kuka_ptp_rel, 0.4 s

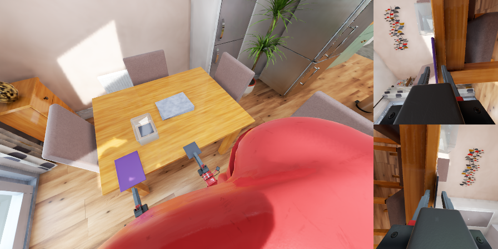R joints 11 -9 6 15 -8 19 -75, 399 -226 3, 100 3 1, -1 0 100, 30. L joints -46 -12 -1 17 -131 -24 66, 370 200 3, 100 2 0, 0 0 -100, 30. Torso joints 739. Camera 145 -32 834, 50 -26 -82, -45 -89 0

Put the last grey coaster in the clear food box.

R: PTP_REL {A1 -0.11, A2 0.18, A3 -0.11, A4 0.01, A5 -0.17, A6 -0.19, A7 0.02}
